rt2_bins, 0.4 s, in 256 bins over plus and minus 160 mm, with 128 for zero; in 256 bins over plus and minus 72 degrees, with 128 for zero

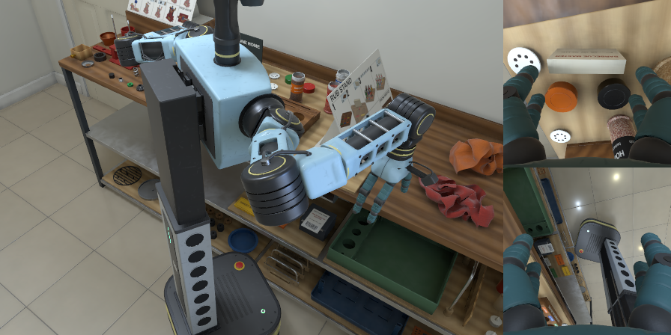R 241 -420 314, 0 0 -100, -95 -31 0, 112, tips 19 -66 131, 19 66 131, -19 66 131, -19 -66 131. L 148 584 83, 0 0 -100, 94 35 0, 104, tips 19 60 131, 19 -60 131, -19 -60 131, -19 60 131. Base. Camera -299 -856 966, 33 66 -67, 90 -43 2

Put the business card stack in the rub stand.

0 128 128 128 128 128 128 0 128 128 128 128 128 128 128 128 128 128 128 128 127 128 110 128 128 128 31 128 123 128 128 132 128 128 132 128 128 124 128 128 128 128
